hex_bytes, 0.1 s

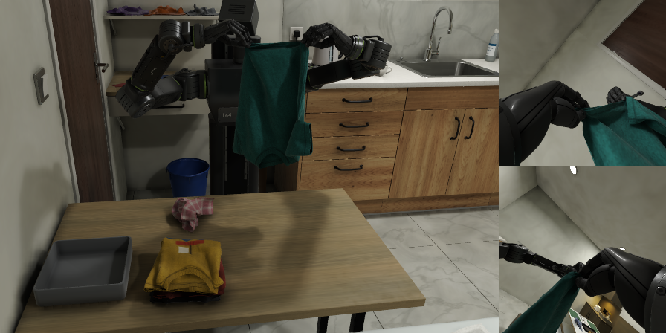R -5 204 1238, 83 56 7, 56 -83 4, 0, tips 15 39 102, 17 50 107, 4 44 105, -10 40 103, -23 42 92. L 154 194 1199, -92 36 -18, 35 93 7, 0, tips 10 -45 100, 20 -46 105, 2 -51 107, -10 -42 102, -23 -44 92. Base. Camera 1489, 1 42 91, 100 -2 0

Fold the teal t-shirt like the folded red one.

8027F67F6800800800FFF7FD7B382780281D80D7FB80C80C8008008008008008008047F780B8497877C8FE4800800800800800800800800800800800800800800800800800800
